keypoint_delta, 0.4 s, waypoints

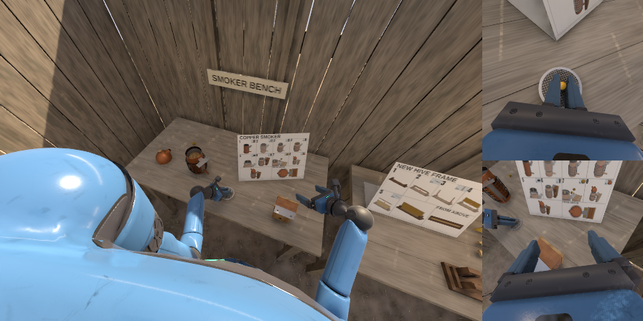R 297 648 322, -30 64 70, 92 0 39, 94. L -85 879 447, 57 71 41, 58 -1 -81, 14. Base. Head 23 52. Camera 904, 0 79 61, 100 0 0

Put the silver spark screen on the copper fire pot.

R500500500 L465370542476501535487500508 B500500500
